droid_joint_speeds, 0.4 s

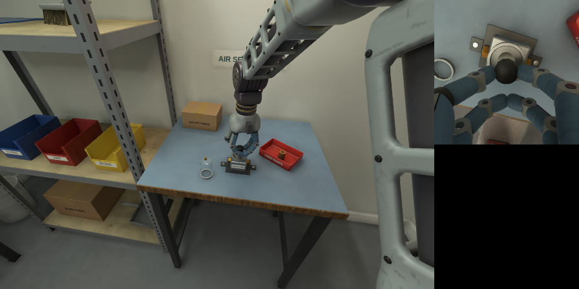R joints -21 29 101 0 50 93, 826 204 95, 0 1 -100, 31 -95 -1, 20, tips 18 -18 147, 18 18 147, -18 6 143, -18 -6 143. Torso joints 320. Camera 325 204 505, 78 13 -61, 16 -99 0

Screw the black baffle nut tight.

[-0.05, 0.04, -0.06, 0.00, 0.01, 2.15, 0.96, 0.000, 0.000, 0.000, 0.000, 0.000, 0.000, 0.000, 0.000, 0.000, 0.000, 0.000, 0.000, 0.000]
